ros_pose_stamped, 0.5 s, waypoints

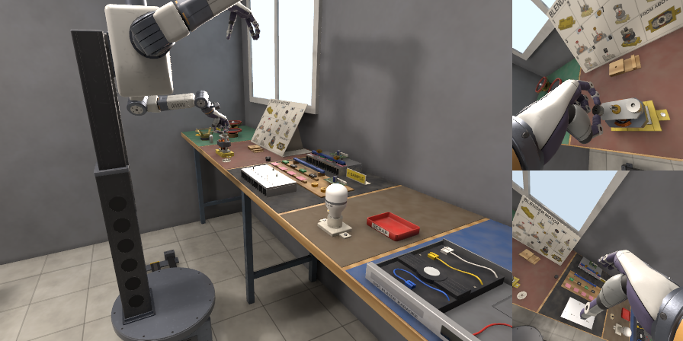R 448 47 1373, 0 0 -100, 100 0 0, 96, tips 15 -12 123, 21 106 124, 4 106 125, -13 107 122, -28 104 102. L 432 375 913, 0 4 -100, -92 -38 -2, 6, tips 12 -32 107, 24 -62 108, 7 -44 69, -10 -41 63, -21 -40 56. Camera -48 -1210 1237, 38 87 -31, 91 -40 -3
right_pose: {position: {x: 0.4484, y: 0.0469, z: 1.3729}, orientation: {x: -0.707, y: -0.707, z: -0.001, w: 0.000}}
right_gripper: {position: 0.0960}
right_thumb: {thumb_x: 0.0149, thumb_y: -0.0120, thumb_z: 0.1231}
right_index: {index_x: 0.0211, index_y: 0.1056, index_z: 0.1242}
right_middle: {middle_x: 0.0039, middle_y: 0.1063, middle_z: 0.1253}
right_ring: {ring_x: -0.0126, ring_y: 0.1067, ring_z: 0.1216}
right_little: {little_x: -0.0281, little_y: 0.1043, little_z: 0.1022}
left_pose: {position: {x: 0.4320, y: 0.3752, z: 0.9130}, orientation: {x: -0.831, y: 0.555, z: 0.010, w: 0.016}}
left_gripper: {position: 0.0062}
left_thumb: {thumb_x: 0.0117, thumb_y: -0.0320, thumb_z: 0.1068}
left_index: {index_x: 0.0240, index_y: -0.0621, index_z: 0.1080}
left_middle: {middle_x: 0.0065, middle_y: -0.0443, middle_z: 0.0691}
left_ring: {ring_x: -0.0098, ring_y: -0.0410, ring_z: 0.0629}
left_little: {little_x: -0.0210, little_y: -0.0405, little_z: 0.0564}

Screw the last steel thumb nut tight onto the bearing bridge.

right_pose: {position: {x: 0.4489, y: 0.0472, z: 1.3728}, orientation: {x: -0.707, y: -0.707, z: 0.000, w: 0.000}}
left_pose: {position: {x: 0.4320, y: 0.3756, z: 0.9117}, orientation: {x: -0.831, y: 0.555, z: 0.011, w: 0.015}}
left_thumb: {thumb_x: 0.0036, thumb_y: -0.0315, thumb_z: 0.1059}
left_index: {index_x: 0.0303, index_y: -0.0631, index_z: 0.1069}
left_middle: {middle_x: 0.0065, middle_y: -0.0443, middle_z: 0.0693}
left_ring: {ring_x: -0.0098, ring_y: -0.0410, ring_z: 0.0631}
left_little: {little_x: -0.0207, little_y: -0.0405, little_z: 0.0564}
